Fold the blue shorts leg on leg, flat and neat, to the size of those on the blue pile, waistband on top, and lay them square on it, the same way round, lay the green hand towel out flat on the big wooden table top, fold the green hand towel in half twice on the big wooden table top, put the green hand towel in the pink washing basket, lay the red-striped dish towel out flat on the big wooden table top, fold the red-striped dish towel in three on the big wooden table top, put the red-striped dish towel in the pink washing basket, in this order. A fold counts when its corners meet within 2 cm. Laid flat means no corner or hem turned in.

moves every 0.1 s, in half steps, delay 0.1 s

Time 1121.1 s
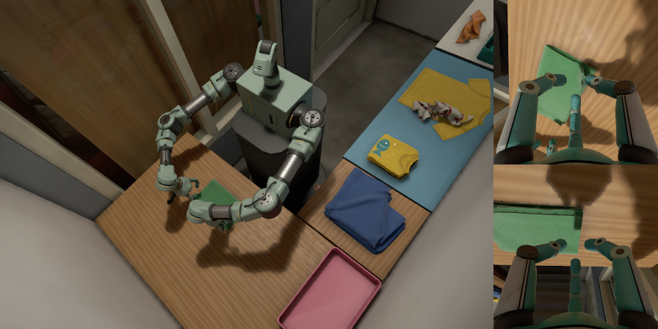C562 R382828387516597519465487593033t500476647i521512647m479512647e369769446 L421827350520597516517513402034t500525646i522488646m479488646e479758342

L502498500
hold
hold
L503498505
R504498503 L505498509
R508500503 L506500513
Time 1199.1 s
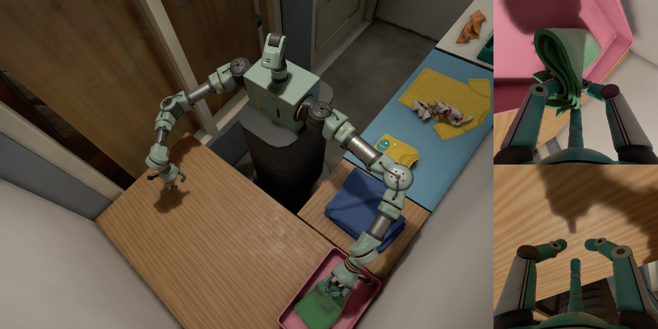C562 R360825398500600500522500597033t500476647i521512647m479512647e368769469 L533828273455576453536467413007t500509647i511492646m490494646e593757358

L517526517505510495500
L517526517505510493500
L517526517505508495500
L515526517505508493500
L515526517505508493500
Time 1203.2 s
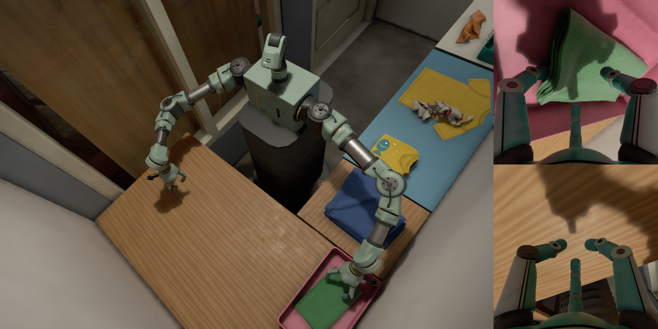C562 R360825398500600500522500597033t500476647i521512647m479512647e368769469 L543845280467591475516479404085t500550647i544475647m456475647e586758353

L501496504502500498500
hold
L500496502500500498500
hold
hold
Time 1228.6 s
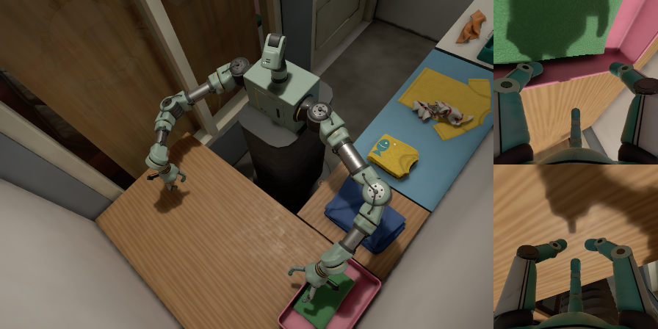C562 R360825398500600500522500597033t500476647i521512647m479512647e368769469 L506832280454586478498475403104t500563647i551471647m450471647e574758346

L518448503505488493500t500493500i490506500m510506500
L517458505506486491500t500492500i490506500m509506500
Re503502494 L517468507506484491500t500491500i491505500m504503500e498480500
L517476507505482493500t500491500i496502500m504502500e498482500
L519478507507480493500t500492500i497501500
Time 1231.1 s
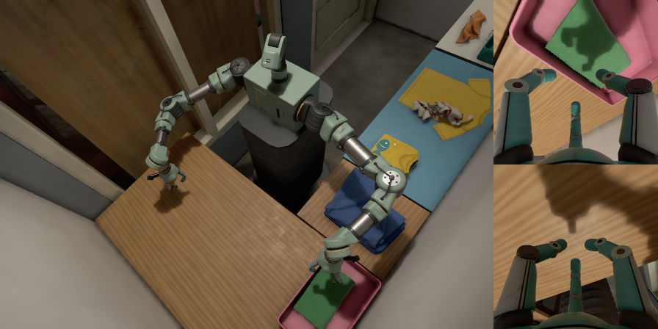C562 R360825398500600500522500597033t500476647i521512647m479512647e368769469 L528818291488598483553492415069t500543646i537479647m463479647e584750351

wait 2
L507494507500494500500
L516490513502490500500
L531484519504482501500
L542480525506474499500
L553476533508468499500
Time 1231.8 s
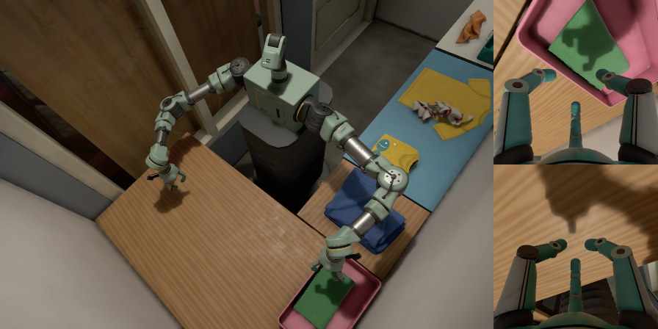C562 R360825398500600500522500597033t500476647i521512647m479512647e368769469 L531816293489598484559493419069t500543646i537479647m463479647e587751354

L560474539508462499500
L562472541510460500500
L564474541510460500500
L562476541510460500500
L564478541510460500500
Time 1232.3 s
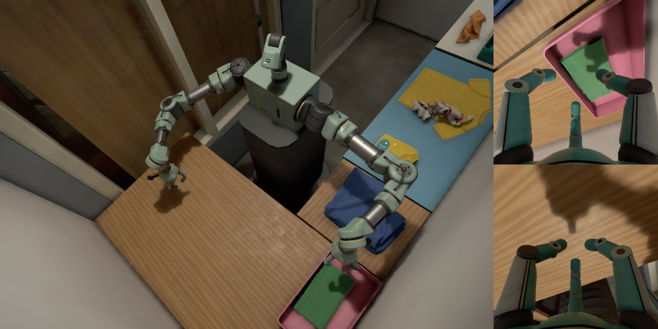C562 R360825398500600500522500597033t500476647i521512647m479512647e368769469 L544811300493599488579498439070t500543646i537479647m463479647e596755361

L564478543510460500500
L564480543510460500500
L561482545508460499500e527526533
L561484545508460499500e527526533
L559486545506460499500e527526535
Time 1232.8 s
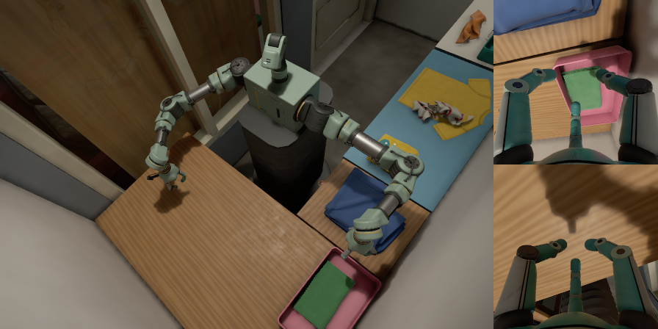C562 R360825398500600500522500597033t500476647i521512647m479512647e368769469 L558808309496600493594501466070t500543646i537479647m463479647e604761370

L559486545506458499500e526522537
L559486546504458499500e524520537
L559486546504458499500
L561488547504460499500
L559488546504460499500
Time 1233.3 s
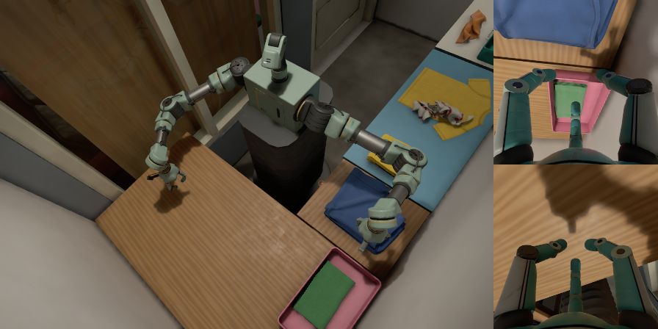C562 R360825398500600500522500597033t500476647i521512647m479512647e368769469 L571805319498600495600502497070t500543646i537479647m463479647e610766380

L559490546504460499500
L557490546504460499500
L553492545506462499500
L548492541504466499500
L537494533504474499500
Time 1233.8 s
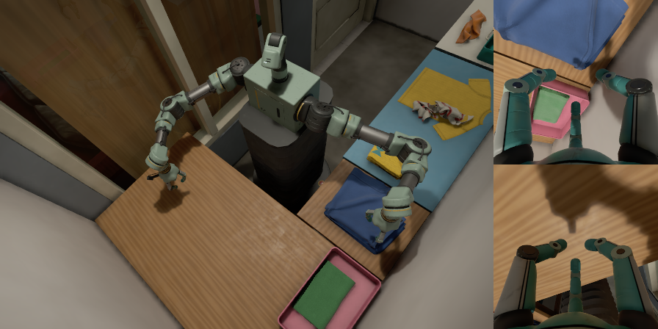C562 R360825398500600500522500597033t500476647i521512647m479512647e369769469 L584804329499600498596501526070t500543646i537479647m463479647e616765390

L526496525502480498500
L514496514
hold
hold
hold
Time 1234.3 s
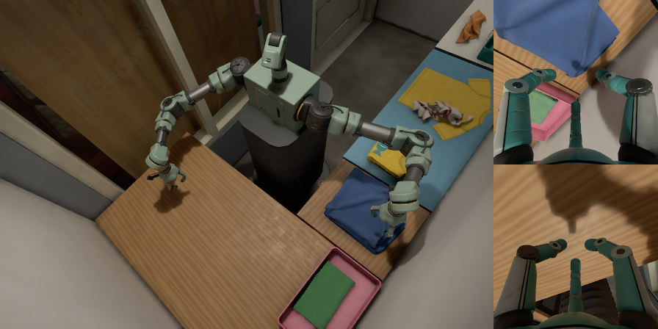C562 R360825398500600500522500597033t500476647i521512647m479512647e369769469 L588804332500600500593500537070t500543646i537479647m463479647e618764393

B499500500
B495500500
B489500500
L503496507 B482500500
B476500500
B470500500
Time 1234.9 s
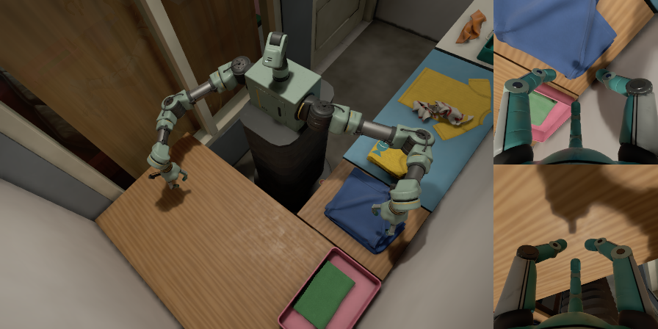C562 R364825402500600500522500597033t500476647i521512647m479512647e373769474 L592804336500600500593500537070t500543646i537479647m463479647e622764399

B464500500
B459500500
B454500501
B449500501
B444500500
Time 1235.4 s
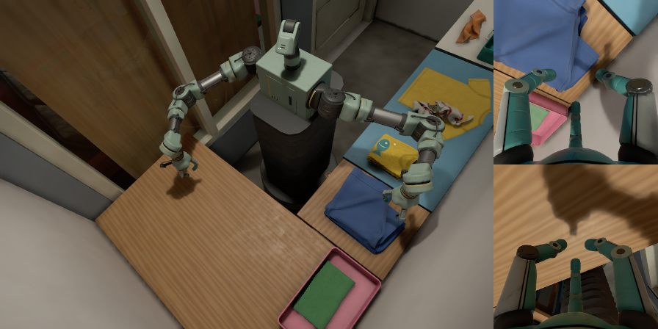C562 R378825417500600500522500597033t500476647i521512647m479512647e387769490 L606804351500600500593500537070t500543646i537479647m463479647e637764415

B440500500
B436500500
B433500501
B430500500
B427500501
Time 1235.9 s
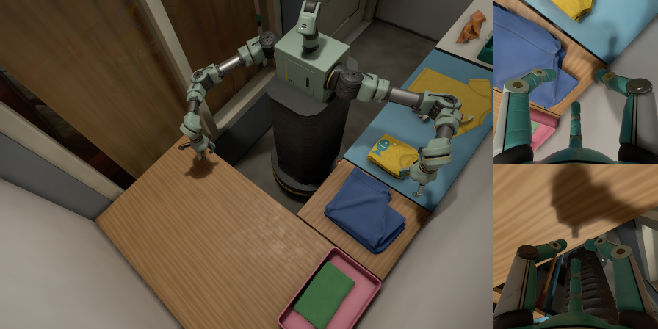C562 R400825441500600500522500598033t500476647i521512647m479512647e410769514 L628804375500600500593500537070t500543646i537479647m463479647e659764439

B425500500
B423500501
B422500500
B422500501
B422500500
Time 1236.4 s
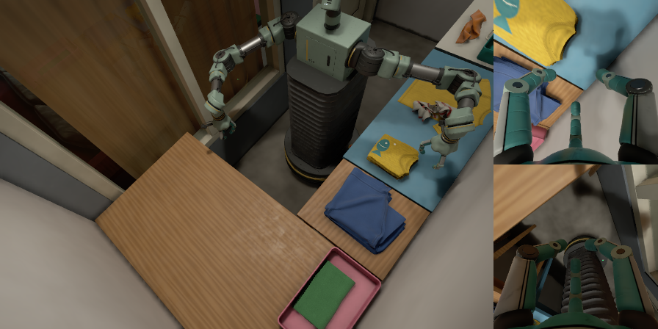C562 R426825470500600500522500598033t500476647i521512647m479512647e436769543 L654804405500600500593500537070t500543646i537479647m463479647e686764469

B422500500
B423500500
B425500501
B427500501
B429500500
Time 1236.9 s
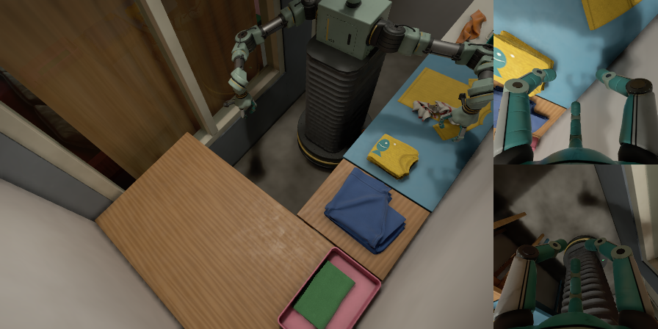C562 R453825499500600500522500598033t500476647i521512647m479512647e463769572 L681803434500600500593500538070t500543646i537479647m463479647e712764498

B432500500
B435500500
B439500501
B443500501
B448500500
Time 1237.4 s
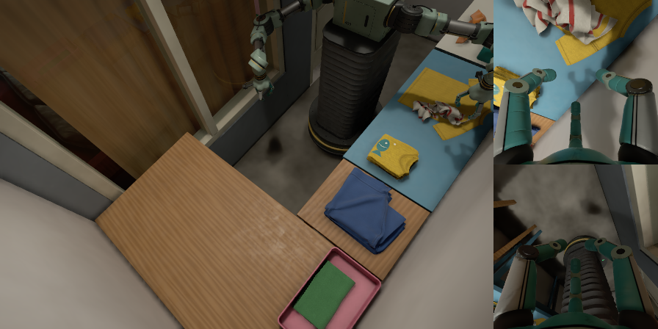C562 R475825524500600500522500598033t500476647i521512647m479512647e485769596 L704803459500600500593500538070t500543646i537479647m463479647e734764522

B453500500
B458500500
B463500500
B469500500
B475500500
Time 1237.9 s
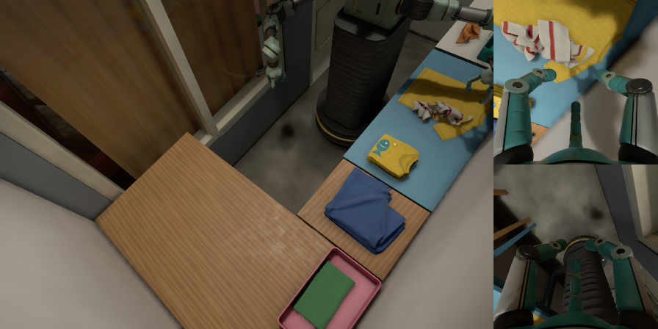C562 R490825540500600500522500598033t500476647i521512647m479512647e499769611 L718804476500600500593500538070t500543646i537479647m463479647e748764538

B481500500
B487500500
B493500501
hold
hold
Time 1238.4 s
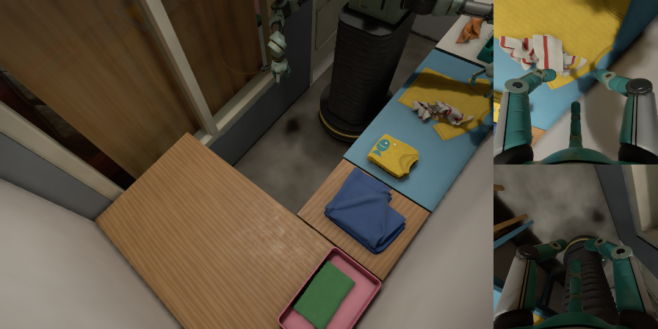C562 R495825546500600500522500598033t500476647i521512647m479512647e503769616 L724803482500600500593500538070t500543646i537479647m463479647e752764542

hold
hold
hold
L501498504500504500500t500495500i495503500m504502500
L500502500500508500500t500488500i490506500m510506500
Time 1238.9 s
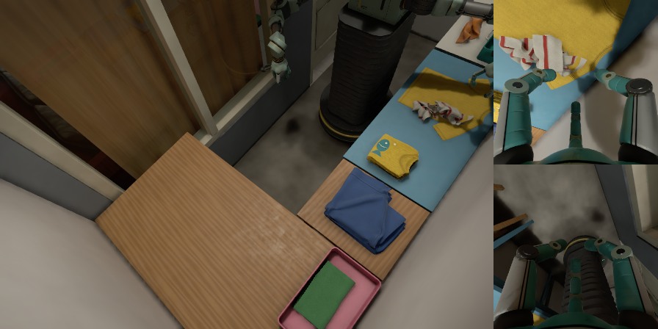C562 R495825546500600500522500598033t500476647i521512647m479512647e503769616 L724803481500600500593500538069t500543646i537479647m463479647e753764543

L500506498500514500500t500491500i494504500m507504500
L501510496500520500500t500493498i490506497m510506497
L503514496500526500500t500498500i497501500m502501500
L503520496500528500500t500494499i491505498m508505498
L503524496500530500500t500485496i483510493m517510494
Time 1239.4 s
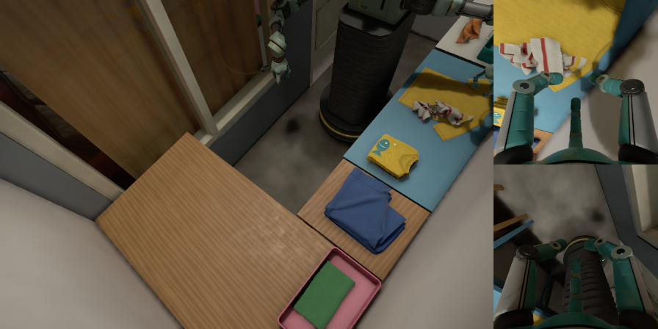C562 R495825545500600500522500598033t500476647i521512647m479512647e503769616 L724806480500600500597500525046t500532646i526485646m473484645e752766542

L505526495498532500500t500498500i497502500m503502500e493532495
L505528495498532500500t500504501i506496502m495497502e491538494
L505530495500532500500t500509503
L503534496500530500500
L503536496500532500500
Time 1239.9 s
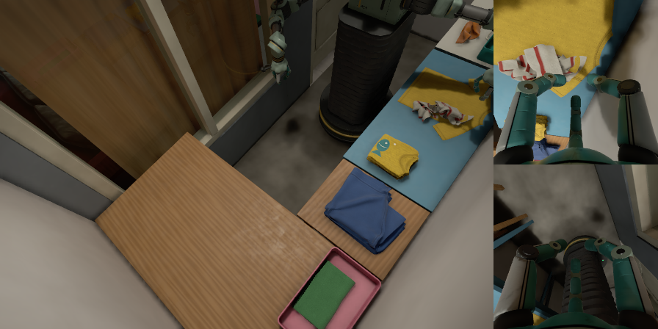C562 R495825545500600500522500598033t500476647i521512647m479512647e503769616 L725812479500600500600500504041t500530646i524486646m476486646e751772542

L503536496498532502500
L505536495500532500500
L505540495500530500500e487542496
L505546495500530500500
L503550496498532500500
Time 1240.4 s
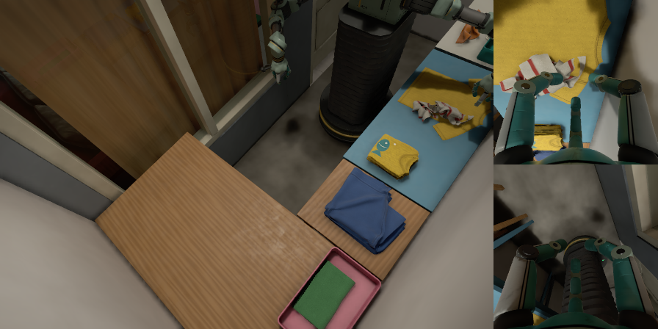C562 R495825546500600500522500598033t500476647i521512647m479512647e503769616 L726822477500600501597500478045t500531647i526485646m474485646e748781541

L503552496498532500500
L503550496498528500500
L504546499500524500500e480546499
L502536498500520500500
L502528500500516500500
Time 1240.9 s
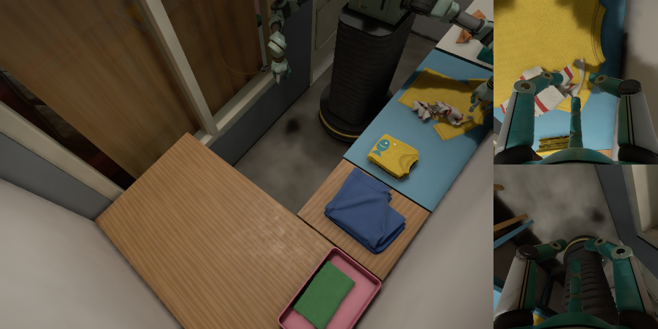C562 R495825546500600500522500598033t500476647i521512647m479512647e502769616 L726833476500600500591500459045t500531647i526484646m474485646e746789542

hold
L500504502
hold
hold
hold
L502500502
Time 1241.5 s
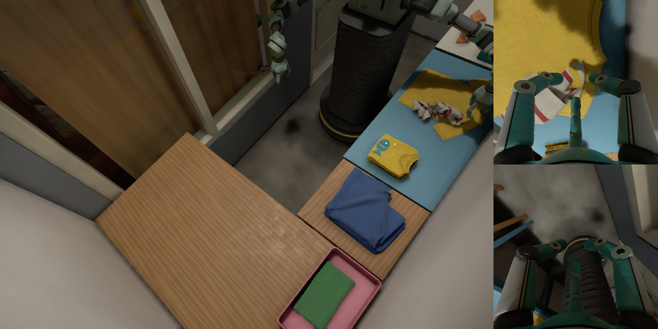C562 R495825546500600500522500598033t500476647i521512647m479512647e502769616 L726837475500600500588500452045t500531647i526484646m474485646e744793542

L502504502
L502508502
L502510500
L502510500
L500510500
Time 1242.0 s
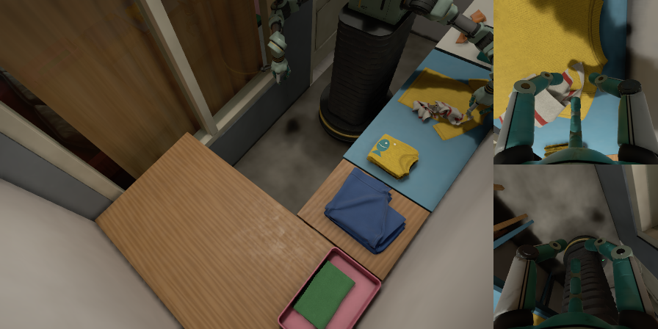C562 R495825546500600500522500598033t500476647i521512647m479512647e502769616 L727839475500600500588500452045t500531647i526484646m474485646e743794542

L500510502498500500500
L500512502
L502512502e490518500
L500512502e488518498
L502510502
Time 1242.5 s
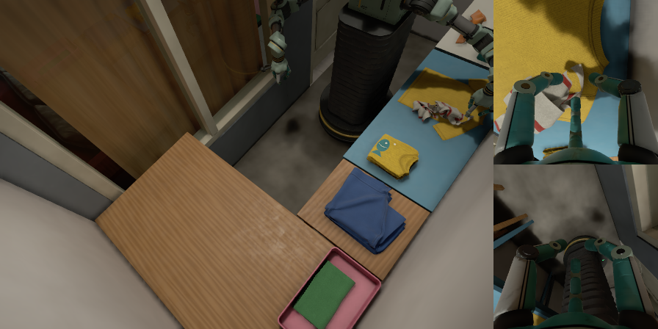C562 R495825546500600500522500598033t500476647i521512647m479512647e502769616 L727842475500600500588500452045t500531647i526484646m474485646e742797542

L500510502
L500510502
L500512502
L502512502
L502510502
